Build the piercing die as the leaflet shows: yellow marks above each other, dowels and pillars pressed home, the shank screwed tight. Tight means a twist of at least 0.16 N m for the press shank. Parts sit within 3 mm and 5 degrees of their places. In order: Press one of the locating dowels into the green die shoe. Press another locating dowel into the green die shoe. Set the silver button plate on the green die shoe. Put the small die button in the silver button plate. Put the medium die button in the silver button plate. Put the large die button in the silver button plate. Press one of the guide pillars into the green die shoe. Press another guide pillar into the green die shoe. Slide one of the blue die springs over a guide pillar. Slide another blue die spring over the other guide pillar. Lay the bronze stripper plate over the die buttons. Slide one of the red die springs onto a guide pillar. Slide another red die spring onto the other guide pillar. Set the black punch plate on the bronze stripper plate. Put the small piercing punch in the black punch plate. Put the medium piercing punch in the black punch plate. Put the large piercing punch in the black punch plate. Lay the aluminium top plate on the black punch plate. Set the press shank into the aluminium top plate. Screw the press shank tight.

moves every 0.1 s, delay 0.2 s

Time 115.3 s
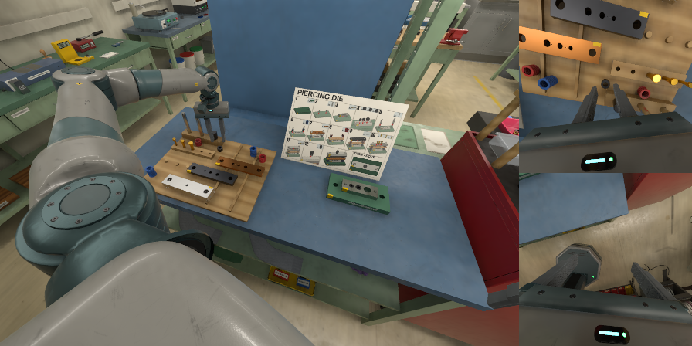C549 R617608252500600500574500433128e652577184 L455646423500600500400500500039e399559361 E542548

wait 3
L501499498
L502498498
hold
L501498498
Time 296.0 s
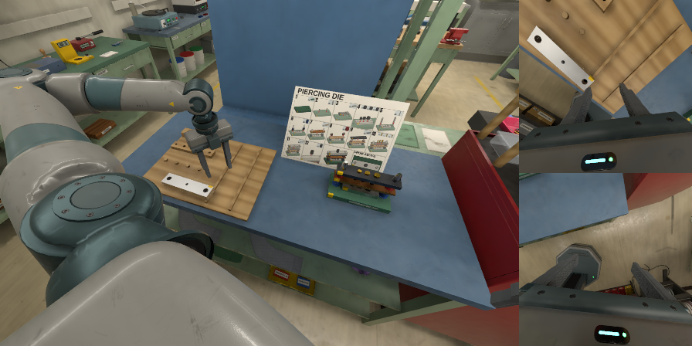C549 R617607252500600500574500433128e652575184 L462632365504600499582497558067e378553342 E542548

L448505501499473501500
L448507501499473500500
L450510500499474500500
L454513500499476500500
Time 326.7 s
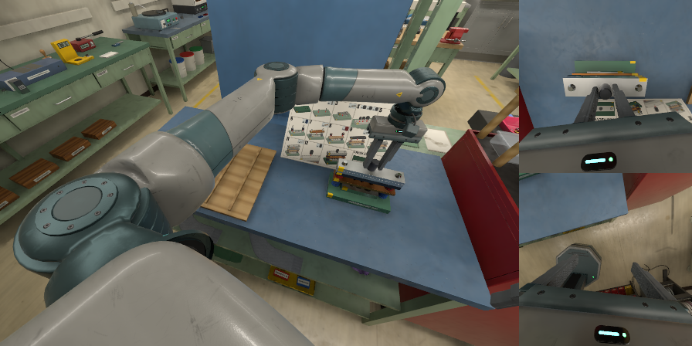C549 R617607252500600500574500433128e652575184 L595624362500600500400500499035e509559366 E542548

L499499499500423500500
L498499499500423499500
L498499500500423500500
L498499500500423500500
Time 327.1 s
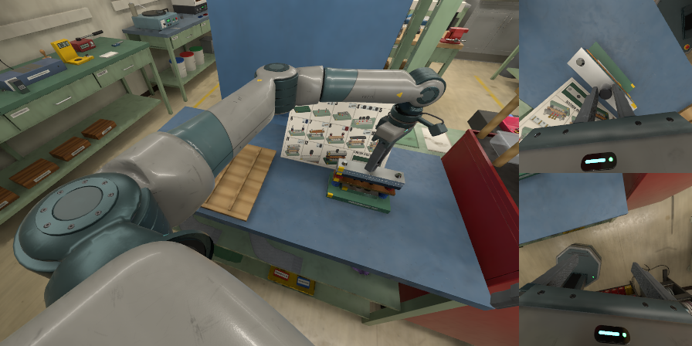C549 R617607252500600500574500433128e652575184 L595624362499600500433499426035e509560366 E542548

L499499500500423500500
L499499499501423500500
L499499499501423500500
L498499500500423500500
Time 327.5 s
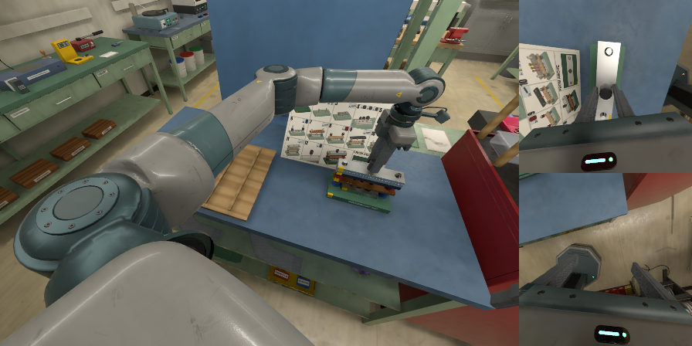C549 R617607252500600500574500433128e652575184 L595624362500600499508500400035e509560366 E542548

L498499500500423500500
L498499500500423500500
L499499500500423500500
L499499499500423500500
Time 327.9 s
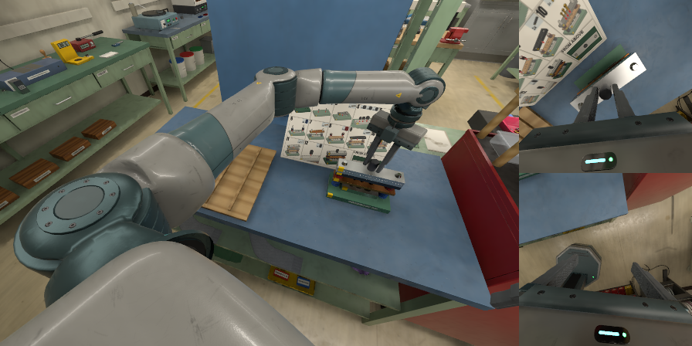C549 R617607252500600500574500433128e652575184 L595624362500600500579500438035e509562366 E542548

L499499499500422500500
L498499500500422500500
L498499500500423500500
L498499500500423500500
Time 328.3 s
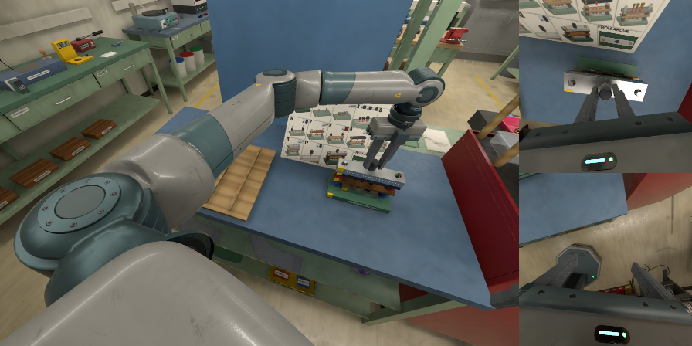C549 R617607252500600500574500433128e652575184 L595624362500600500599500516035e509563366 E542548

L498500500500427501500
L498500500500446501500
L499499500500468500500
hold
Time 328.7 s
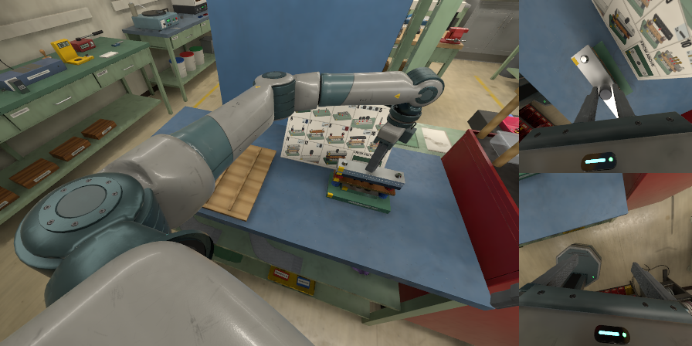C549 R617607252500600500574500433128e652575184 L595625362500600500551500586035e509564366 E542548

hold
hold
hold
L498499500500500500466
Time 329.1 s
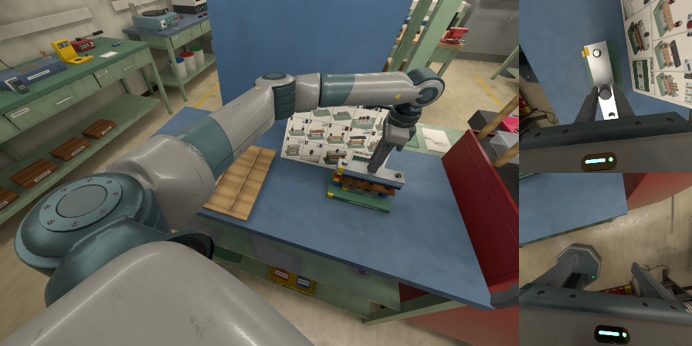C549 R617607252500600500574500433128e652575184 L595624362500600500541500591035e509564366 E542548

hold
hold
hold
hold
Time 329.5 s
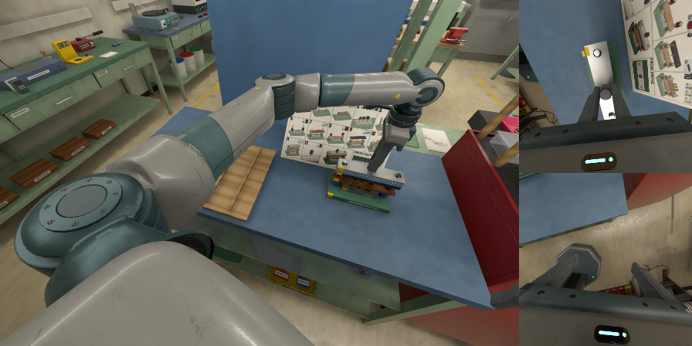C549 R617607252500600500574500433128e652575184 L595624362500600500541500591027e509564366 E542548

hold
L498499500500523500500
L498499500500545500500
L498499500500565500500
L498499500500572500500
L498499500500575500500
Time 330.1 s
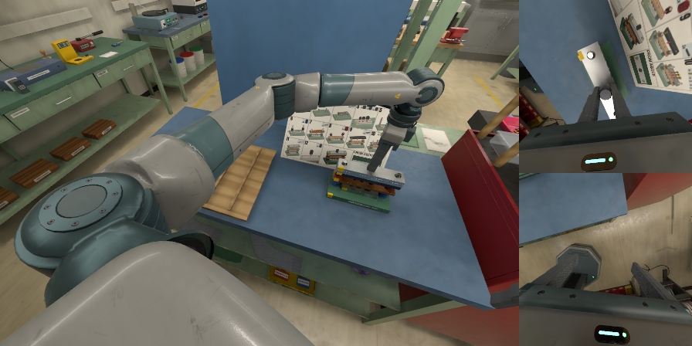C549 R617607252500600500574500433128e652575184 L595624362500600500570500572027e509564366 E542548

L498499500500576500500
L498499500500577500500
L498499500500577500500
L498499500500577500500
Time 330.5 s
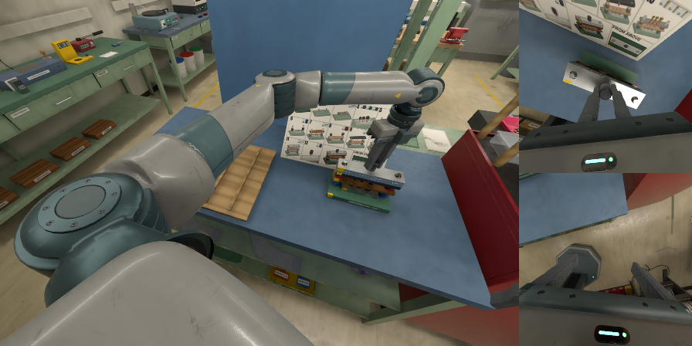C549 R617607252500600500574500433128e651575184 L595624362500600500600500500027e509562366 E542548

L498499500500577500500
L498499500500578500500
L498499500500578500500
L498499500500577500500
